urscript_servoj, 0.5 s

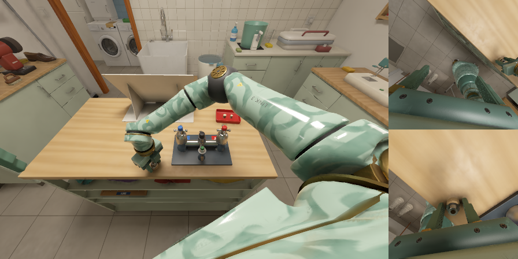R joints 95 5 -119 86 -109 72 -153, 440 2 18, 0 0 -100, 55 -83 0, 42. L joints 102 63 -76 114 150 -134 103, 413 303 281, 0 0 -100, 0 -100 0, 110. Torso joints 354. Base. Head -27 48. Camera 130 -35 539, 59 -30 -75, -45 -89 0
servoj([1.6597, 0.0898, -2.0687, 1.5002, -1.8986, 1.2551, -2.6685]) # right
rq_move(157) # right
servoj([1.7722, 1.0974, -1.3326, 1.9953, 2.6157, -2.3392, 1.7956]) # left
rq_move(0) # left
set_torso([0.354])
set_base([0.000, 0.000, 0.0000])
set_head([-0.4699, 0.8419])

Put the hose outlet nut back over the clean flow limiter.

servoj([1.6577, 0.0889, -2.0690, 1.4951, -1.8970, 1.2548, -2.6734]) # right
rq_move(254) # right
set_base([0.000, 0.000, -0.0001])
